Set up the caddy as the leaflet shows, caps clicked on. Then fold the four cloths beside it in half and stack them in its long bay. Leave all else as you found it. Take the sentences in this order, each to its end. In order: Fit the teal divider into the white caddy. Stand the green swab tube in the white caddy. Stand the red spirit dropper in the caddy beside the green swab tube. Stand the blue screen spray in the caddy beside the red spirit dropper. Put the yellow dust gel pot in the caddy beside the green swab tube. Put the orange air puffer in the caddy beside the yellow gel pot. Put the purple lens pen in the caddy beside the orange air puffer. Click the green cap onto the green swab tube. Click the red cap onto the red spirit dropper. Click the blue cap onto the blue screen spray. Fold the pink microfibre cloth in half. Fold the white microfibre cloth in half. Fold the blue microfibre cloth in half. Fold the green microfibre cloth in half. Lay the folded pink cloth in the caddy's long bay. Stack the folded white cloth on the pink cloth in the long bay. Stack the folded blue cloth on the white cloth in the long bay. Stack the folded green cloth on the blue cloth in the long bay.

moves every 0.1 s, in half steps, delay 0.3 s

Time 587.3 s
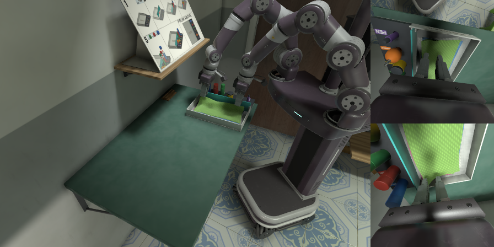C540 R521665499485599506453498412020e573553498 L562663475491600502453497412020e604555444

R503508503502500501500 L506508502
R503508503 L508508503
R502508505502500501500 L508508503503500499500
R501508504 L506508502
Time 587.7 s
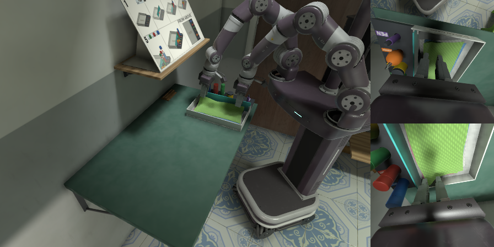C540 R521667501484598507453499412020e572554498 L563666476492600503453498412020e604557446

R502508501501500503500 L504510501
R502508501 L504510499
R502508501 L504508499
R502510501 L502508501
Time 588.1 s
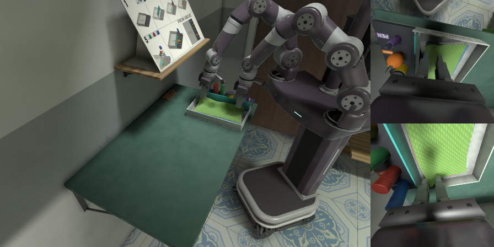C540 R521669502484598508453500412020e571555498 L564668477492600504453500412020e603558446

R502510501 L502510501
R500510500 L503510499
R503508499 L503508499
R503508499 L503508499
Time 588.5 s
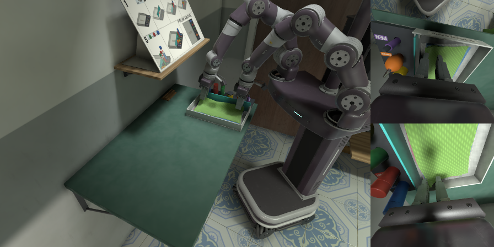C540 R521671502483598509453500412020e570556498 L564670477492600504453500412020e602559447

R503510499 L504510499
R503510499 L504510499
R503508499 L503510499
R501506498 L503506499
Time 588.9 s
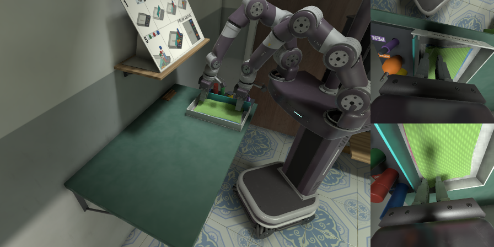C540 R521673502483598509453500412020e569558498 L564672477492600504453500412020e602560448

L503502499
L503500499500500500497
R502498501 L503498499500500500496
L501498498
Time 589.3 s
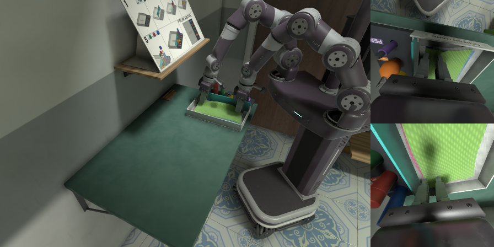C540 R521676502483598509453500412020e567560498 L565675477492600504453500412020e601562449

R503498499 L501498498500500500503
hold
hold
L503500499
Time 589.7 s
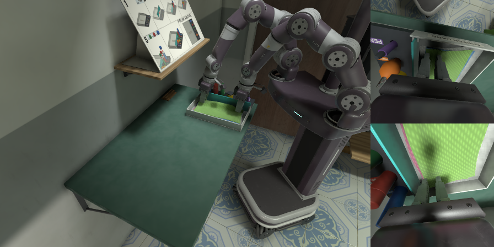C540 R521676502483598509453500412020e567560498 L564675477492600504453500412017e601562449

R503502499 L503502499
R503506499 L503506499
R503506499 L503508499
hold
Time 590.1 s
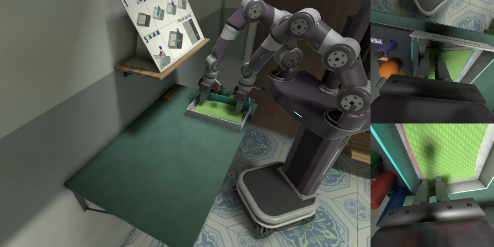C540 R521676502483598509453500412020e567560498 L564675477493600504453500412019e601562449

L503498499
L503498499
R500500500
L500502500
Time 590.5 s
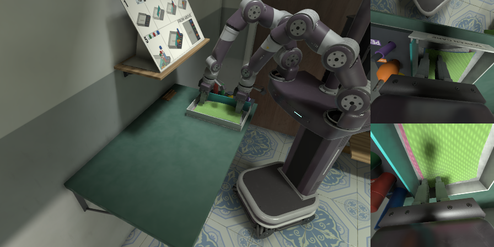C540 R521677502483598509453500412020e567560498 L565676477493600504453500412019e600562449

R503500499
L503500499
hold
L503498499
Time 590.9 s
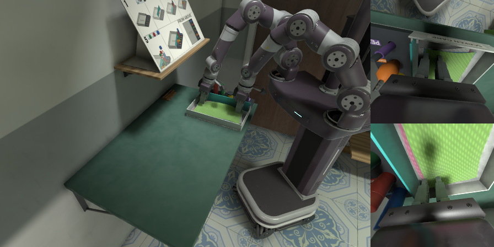C540 R521677502483598509453500412020e567561498 L564677477493600504453500412019e600563449

hold
R501494498 L501492498
R501486498 L501486498
R503478497 L503478499
R503472497502500501500 L503472497
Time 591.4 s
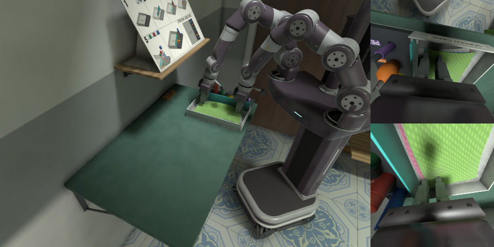C540 R521677502483598509453500412020e567561498 L565676477493600504453500412019e600563449

R502466494 L501466496
R501464490 L498464493501500503500
R501466484501500498500 L496466488
R500468481 L495468483500500500500
